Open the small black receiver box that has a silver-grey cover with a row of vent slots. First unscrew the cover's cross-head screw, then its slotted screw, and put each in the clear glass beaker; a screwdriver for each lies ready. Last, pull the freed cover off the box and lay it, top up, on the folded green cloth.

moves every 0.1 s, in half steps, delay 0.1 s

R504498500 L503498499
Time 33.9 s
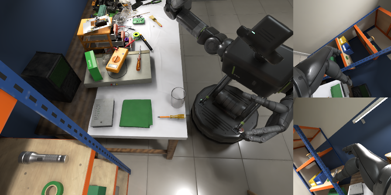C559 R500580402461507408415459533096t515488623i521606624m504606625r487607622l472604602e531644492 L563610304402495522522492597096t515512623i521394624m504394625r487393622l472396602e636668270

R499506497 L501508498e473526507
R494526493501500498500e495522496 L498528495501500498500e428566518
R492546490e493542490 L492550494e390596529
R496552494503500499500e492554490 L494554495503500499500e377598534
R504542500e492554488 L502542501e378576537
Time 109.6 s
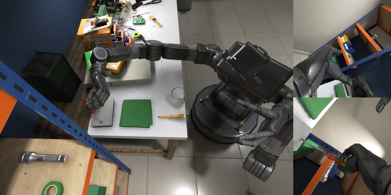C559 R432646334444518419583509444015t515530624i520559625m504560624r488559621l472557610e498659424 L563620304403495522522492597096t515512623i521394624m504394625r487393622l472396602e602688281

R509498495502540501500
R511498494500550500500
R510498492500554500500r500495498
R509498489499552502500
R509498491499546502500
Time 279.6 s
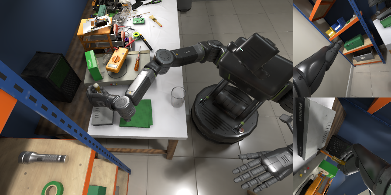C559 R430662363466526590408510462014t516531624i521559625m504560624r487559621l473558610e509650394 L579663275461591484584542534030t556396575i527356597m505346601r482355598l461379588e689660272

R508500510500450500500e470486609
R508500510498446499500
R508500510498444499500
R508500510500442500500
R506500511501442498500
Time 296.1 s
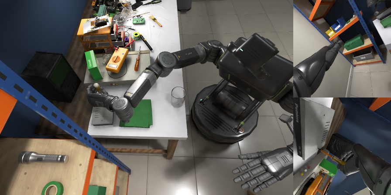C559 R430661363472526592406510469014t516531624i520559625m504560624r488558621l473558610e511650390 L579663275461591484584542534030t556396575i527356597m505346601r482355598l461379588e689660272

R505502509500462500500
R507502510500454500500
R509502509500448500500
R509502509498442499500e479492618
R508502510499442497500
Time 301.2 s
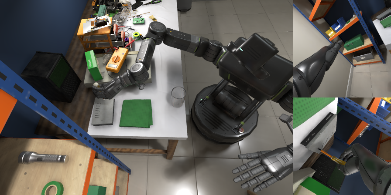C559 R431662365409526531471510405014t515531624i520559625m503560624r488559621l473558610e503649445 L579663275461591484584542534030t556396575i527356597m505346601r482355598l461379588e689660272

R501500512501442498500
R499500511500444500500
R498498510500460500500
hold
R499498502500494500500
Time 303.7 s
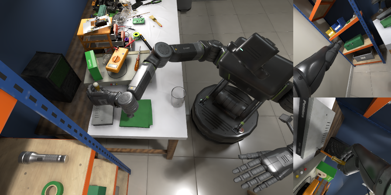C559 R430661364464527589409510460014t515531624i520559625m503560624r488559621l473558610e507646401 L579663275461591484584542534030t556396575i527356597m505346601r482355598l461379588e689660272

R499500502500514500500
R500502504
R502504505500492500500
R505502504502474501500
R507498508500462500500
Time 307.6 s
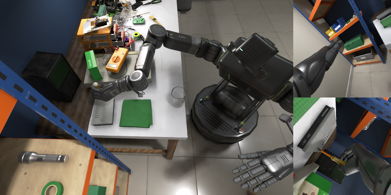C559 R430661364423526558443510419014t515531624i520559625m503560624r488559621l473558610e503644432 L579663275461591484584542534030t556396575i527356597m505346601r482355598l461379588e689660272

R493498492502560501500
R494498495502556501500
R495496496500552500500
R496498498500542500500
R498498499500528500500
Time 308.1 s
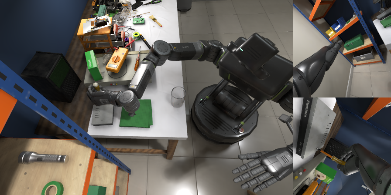C559 R429661364460526588411510456014t515531624i520559625m503560624r488559621l473558610e507646402 L579663275461591484584542534030t556396575i527356597m505346601r482355598l461379588e689660272

R498500504500514500500
R500502504500506500500
R502504505500492500500
R505502504500474500500
R507502508500462500500e465476596
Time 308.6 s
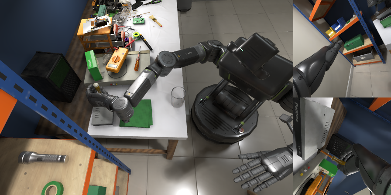C559 R430662363471526592406510467014t515531624i520559625m503560624r488559621l473558610e510649392 L579663275461591484584542534030t556396575i527356597m505346601r482355598l461379588e689660272

R507502510500454500500e470476605
R509502509500446500500
R508502510499442497500
R508502510499442497500
R506502511499442497500
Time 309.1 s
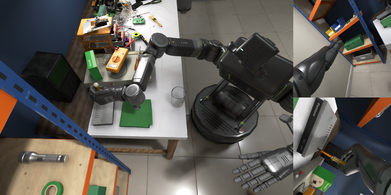C559 R430662364437526574426510434014t515531624i520559625m503560624r488559621l473558610e503644419 L579663275461591484584542534030t556396575i527356597m505346601r482355598l461379588e689660272

R506502511501442498500
R503502512501442498500e504520603
R503502512500440500500e508524598
R503502512501440498500e514522594
R502502514501440498500
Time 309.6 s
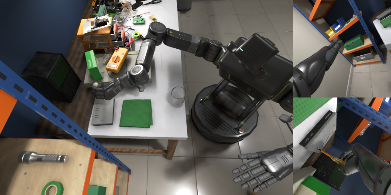C559 R430662364410526536466510407014t515531624i520559625m503560624r488559621l473558610e503648445 L579663275461591484584542534030t556396575i527356597m505346601r482355598l461379588e689660272

R500502513501440498500
R498504514500442500500
R498502510500460500500
R497502507500480500500
hold
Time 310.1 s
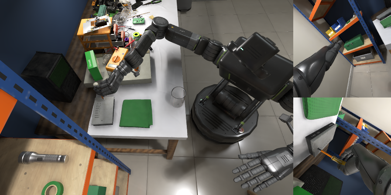C559 R431662365404526493510510401014t515531624i520559625m503560624r488559621l473558610e507653462 L579663275461591484584542534030t556396575i527356597m505346601r482355598l461379588e689660272

hold
hold
R498498504
R499494502500502500500
R500494500500510500500
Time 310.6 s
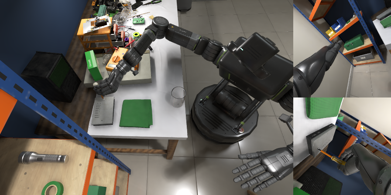C559 R430662365404526490513510401014t515531624i520559625m503560624r488559621l473558610e508653463 L579663275461591484584542534030t556396575i527356597m505346601r482355598l461379588e689660272

R501494498500522500500t503543478i499472486m502491497
R502496495503538499500
R502496490500550500500e481476434
R501498487499558502500e481468417
R498496490499562502500
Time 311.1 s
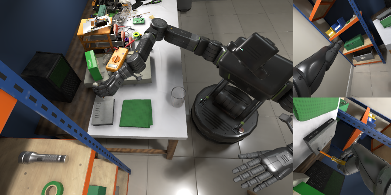C559 R430662365405527517486510402014t515531624i522559625m505561625r488560622l473558610e505651456 L579663275461591484584542534030t556396575i527356597m505346601r482355598l461379588e689660272

R498494490500562500500
R497496492500562500500
R497498492502560501500
R497498492502560501500
R495498491500560500500e511492373
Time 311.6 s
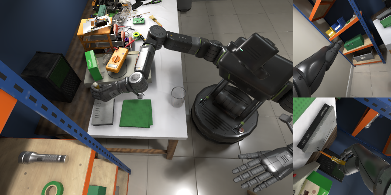C559 R430661364426526562439510422014t515531624i522559625m505561625r488560622l473558610e502645431 L579663275461591484584542534030t556396575i527356597m505346601r482355598l461379588e689660272

R494498493500560500500
R494498495500558500500
R493500497500554500500t504543478i498474486r500492496
R495498498502542501500
R498498499502528501500
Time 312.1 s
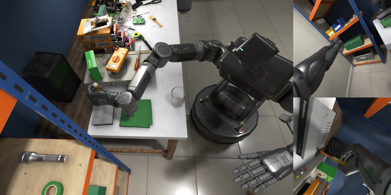C559 R429661364464527589409510460014t515531624i521559625m505561625r487559621l473558610e507646401 L579663275461591484584542534030t556396575i527356597m505346601r482355598l461379588e689660272

R501500503500514500500
R502504505t505543478i499473486r501494498
R502506505499490502500
R505504504500474500500
R506504507500462500500
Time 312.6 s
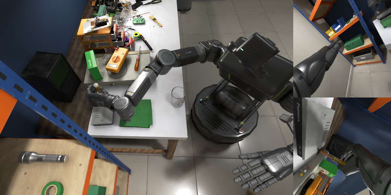C559 R430661363468526591407510465014t515531624i520559625m505560625r487559621l473558610e510648392 L579663275461591484584542534030t556396575i527356597m505346601r482355598l461379588e689660272

R507504510500454500500e470478605
R507504510500448500500
R508504510499444497500
R508504510499440497500
R506502511499440497500
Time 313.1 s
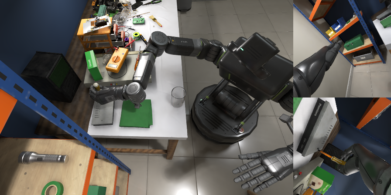C559 R430662364434526571429510430014t515531624i520559625m505560625r487559621l473558610e503644418 L579663275461591484584542534030t556396575i527356597m505346601r482355598l461379588e689660272

R506504511501442498500
R506504511501442498500e504520603
R506502511500440500500e510518599
R505500513498440499500e513526596
R505496513498440499500e517524584
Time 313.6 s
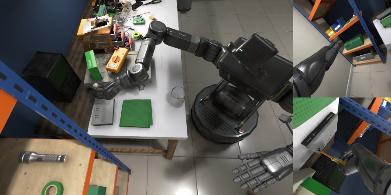C559 R430662364409526531471511405014t515531624i520559625m505560625r487559621l473558610e503647445 L579663275461591484584542534030t556396575i527356597m505346601r482355598l461379588e689660272

R503498512500442500500e518524572
R503496512500442500500
R502496510498460499500
R499496506498480499500
Rt506543477i499473486m500490495r501493497
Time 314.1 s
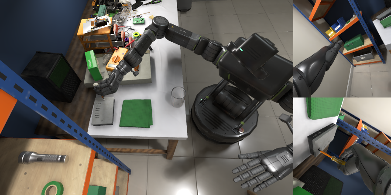C559 R430662366404526491512510401014t515531624i520559625m505560625r487559621l473558610e508653462 L579663276461591484584542534030t556396575i527356597m505346601r482355598l461379588e689660272

R502496501500500500500
hold
hold
R502494501
R503490499
R503488499500506500500
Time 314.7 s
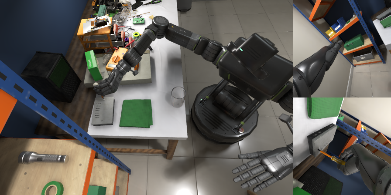C559 R430662366404526490513510401014t516531624i522559625m505560624r488559621l473558610e508653463 L579663275461591484584542534030t556396575i527356597m505346601r482355598l461379588e689660272

R503490499500512500500
R503492497500516500500
R502496496500514500500
R503496499500510500500
R502498501
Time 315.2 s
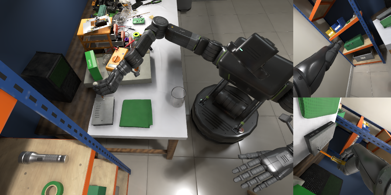C559 R430660365404527499504510401014t516531624i522559625m505560624r488559621l473558610e507652460 L579663275461591484584542534030t556396575i527356597m505346601r482355598l461379588e689660272

hold
hold
hold
R501496498501500498500
R501494494501500494500
hold
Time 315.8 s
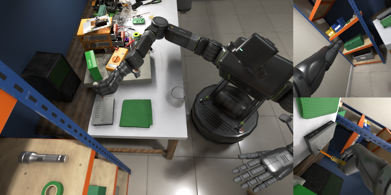C559 R430661365404527501502510401014t516531624i522559625m505560624r488559621l473558610e507651459 L579663275461591484584542534030t556396575i527356597m505346601r482355598l461379588e689660272

R502496496
hold
Rr500495498
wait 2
R502502501
R504504502
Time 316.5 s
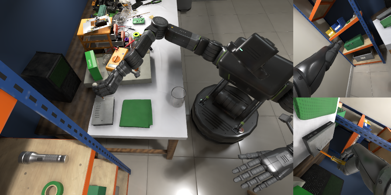C559 R430660364404529501503510401014t516531624i522559625m505560624r487559621l473558610e507650458 L579663275461591484584542534030t556396575i527356597m505346601r482355598l461379588e689660272

R504506502
R502506501
R502504501
hold
hold
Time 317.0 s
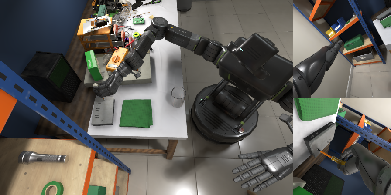C559 R430662364404529501503510401014t516531624i522559625m505560624r487559621l473558610e506651458 L579663275461591484584542534030t556396575i527356597m505346601r482355598l461379588e689660272

hold
R501498503
R499496502501502498500
R500496500501510498500
R502496496500520500500
R501498494500536500500
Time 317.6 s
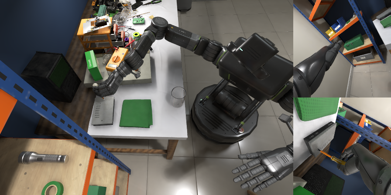C559 R430662364405530503500511401014t516531624i522559625m505560624r487559621l473558610e506651458 L579663275461591484584542534030t556396575i527356597m505346601r482355598l461379588e689660272

R499498493500548500500
R497498492500554500500e487470417
R497498492500556500500
R497498492502556501500
R497498492502556501500
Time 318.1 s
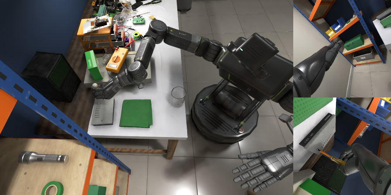C559 R430662364413530538463511408014t516531624i522559625m505560624r487559621l473558610e503645442 L579663275461591484584542534030t556396575i527356597m505346601r482355598l461379588e689660272

R496498494499556502500
R494498495499556502500e508490385
R493498497500556500500
R493498497500556500500
R495498498500552500500
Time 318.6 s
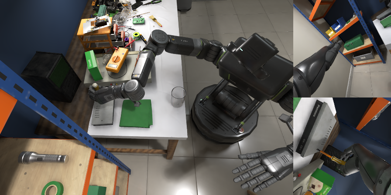C559 R429662364440530574425511435014t516531624i522559625m505560624r487559621l473558610e504642416 L579663275461591484584542534030t556396575i527356597m505346601r482355598l461379588e689660272

R495498498502548501500
R496498500502538501500
R497498501500526500500
R498500504499514502500
R500502504
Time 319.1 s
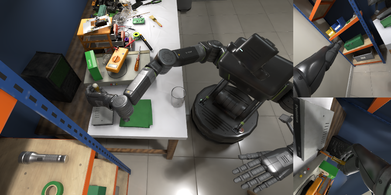C559 R429662363471529591406511467014t516531624i522559625m505560624r487559621l473558610e511648390 L579663275461591484584542534030t556396575i527356597m505346601r482355598l461379588e689660272

R500504504500492500500
R505504504500476500500
R506504507500466500500t507543477r501494498
R507504508498458499500e468474604
R507504508499450497500e473478608
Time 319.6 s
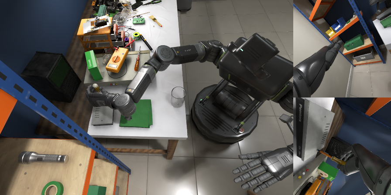C559 R429662363462529588410510458014t515531624i522559625m505560624r487559621l473558610e508646399 L579663275461591484584542534030t556396575i527356597m505346601r482355598l461379588e689660272

R509504509499444497500e476488616
R508504510500442500500e482500617
R508504510498440499500e488504613
R508504510501440498500
R508504510499440497500
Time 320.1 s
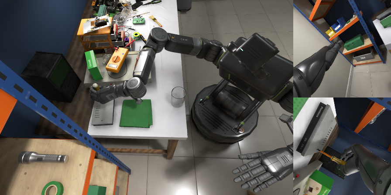C559 R430662363428529563437510423014t516531624i522559625m505560624r488559621l473558610e503643426 L579663275461591484584542534030t556396575i527356597m505346601r482355598l461379588e689660272

R506504511499440497500
R505504513498440499500
R505504513500440500500
R505506513500440500500e516526580
R505506513501440498500
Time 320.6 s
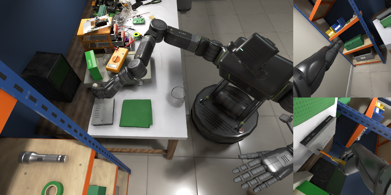C559 R430662364407529521481511402014t516531624i522559625m505560624r488559621l473558610e504649450 L579663275461591484584542534030t556396575i527356597m505346601r482355598l461379588e689660272

R504504511498452499500
R501504507498472499500
hold
hold
hold
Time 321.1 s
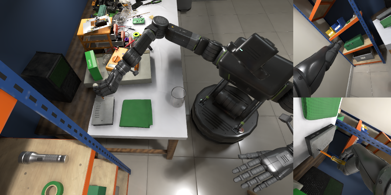C559 R430662364405529491512510401014t516531624i522559625m505560624r488559621l473558610e507652461 L579663275461591484584542534030t556396575i527356597m505346601r482355598l461379588e689660272

R503500503
R501496503500502500500
R502496501500508500500
R503498497500520500500
R502498495500536500500
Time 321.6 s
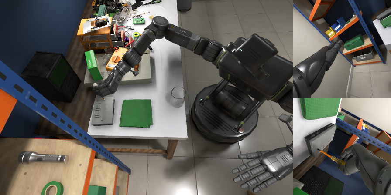C559 R430661364405530495508511401014t517531624i522559625m505560624r488558621l473558610e507651460 L579663275461591484584542534030t556396575i527356597m505346601r482355598l461379588e689660272

R500498491500550500500
R498498490500558500500
R498498490500562500500
R497498492499562502500
R495498491499562502500
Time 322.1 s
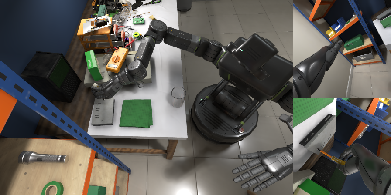C559 R430661364412530537465511407014t517531624i522559625m505560624r488558621l473558610e504647446 L579663275461591484584542534030t556396575i527356597m505346601r482355598l461379588e689660272

R494498493500560500500e499480385
R494498493500560500500e505484377
R494498495502560501500e514494372
R494500495502560501500e518508368
R493498497500556500500e525518373
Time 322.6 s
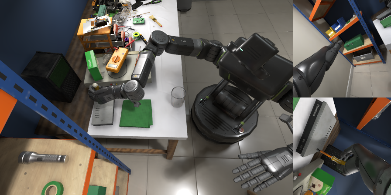C559 R429661364442529576424511437014t516531624i522559625m505560624r488559621l473558610e504643419 L579663275461591484584542534030t556396575i527356597m505346601r482355598l461379588e689660272

R495498498499550502500e532524376
R494498499499542502500
R497498501500528500500
R498500504500516500500
R500504504
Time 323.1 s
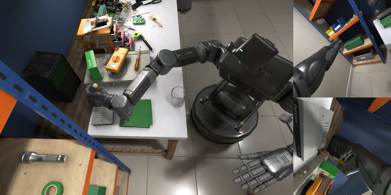C559 R429661363472530591406511467014t516531624i522559625m505560624r488558621l473558610e511648391 L579663275461591484584542534030t556396575i527356597m505346601r482355598l461379588e689660272

R501504503499496502500
R503504503500480500500
R504504506500468500500
R507504508498460499500
R507504508498452499500
